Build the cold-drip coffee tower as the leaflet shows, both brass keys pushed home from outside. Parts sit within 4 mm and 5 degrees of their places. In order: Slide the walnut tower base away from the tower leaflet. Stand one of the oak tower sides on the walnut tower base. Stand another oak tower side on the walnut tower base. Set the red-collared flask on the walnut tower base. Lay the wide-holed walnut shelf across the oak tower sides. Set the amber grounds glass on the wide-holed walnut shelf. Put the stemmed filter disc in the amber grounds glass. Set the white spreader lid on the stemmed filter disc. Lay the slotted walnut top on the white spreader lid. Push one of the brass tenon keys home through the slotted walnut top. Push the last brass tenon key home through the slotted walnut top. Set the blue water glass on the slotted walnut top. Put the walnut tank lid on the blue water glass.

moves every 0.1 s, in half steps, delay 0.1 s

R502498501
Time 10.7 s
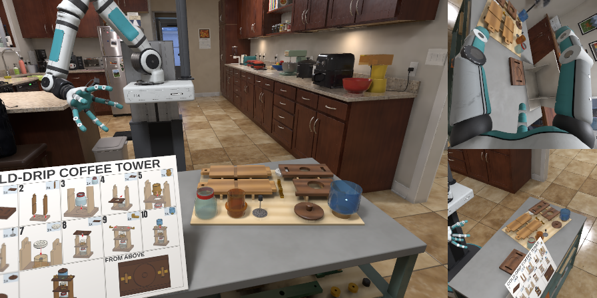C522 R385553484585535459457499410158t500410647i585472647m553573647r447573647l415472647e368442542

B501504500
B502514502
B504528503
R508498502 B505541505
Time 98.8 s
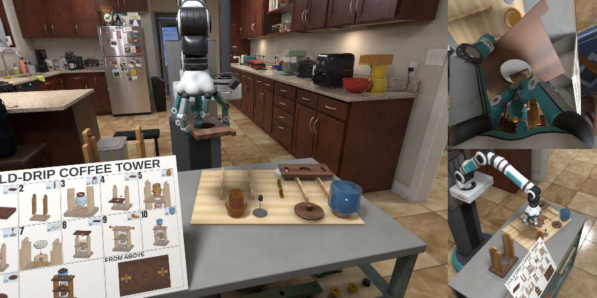C522 R480550416500600500405500469094t500421647i481507593m524534647r475535647l510503628e471455513

R431494487500560500500
R430496489500558500500
R427496490500558500500
R426496491499558502500
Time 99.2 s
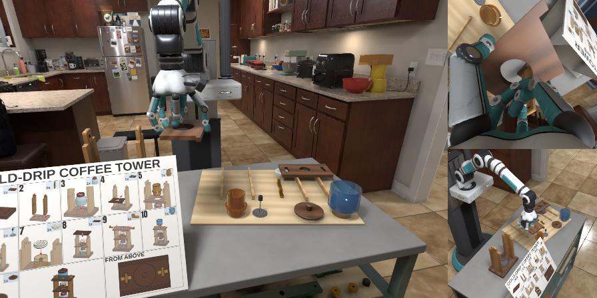C522 R466549414500600501401500512094t500421647i481507593m524534647r475535647l510503628e465457511

R425498490499558502500
R423500492500558500500
R421502492498560499500
R420504494500560500500
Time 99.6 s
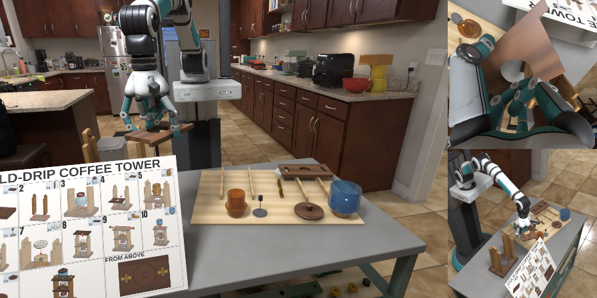C522 R450549411500600501415500553094t500421647i481507593m524534647r475535647l510503628e458460509

R420504497500558500500
R422506498499558502500
R423508499499558502500
R429508498500558500500
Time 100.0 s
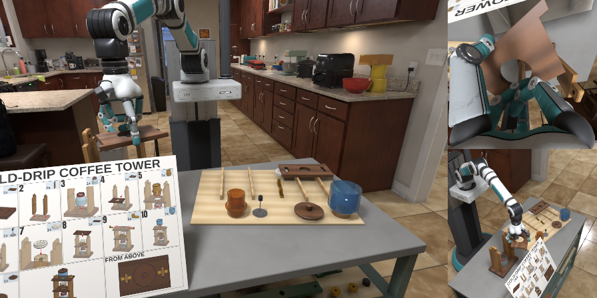C522 R433551410500600500447500584094t500421647i481507593m524534647r475535647l510503628e451463508

R438508499500556500500
R456508501499546502500
R472508503499536502500
R489520502500524500500
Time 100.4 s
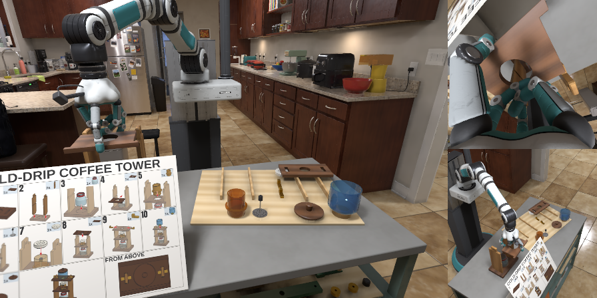C522 R421553409500600500481500598094t500421647i481507593m524534647r475535647l510503628e445468506

R496534502500512500500
R499546502500504500500
R499550502
R501550503
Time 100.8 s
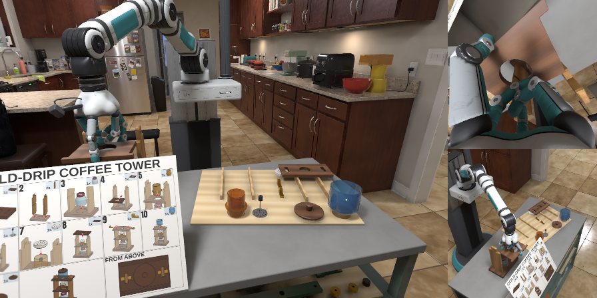C522 R420561409501600501490499600094t500421647i481507593m524534647r475535647l510503628e444471504

R501550503
R501550503
R501550503
R501550503
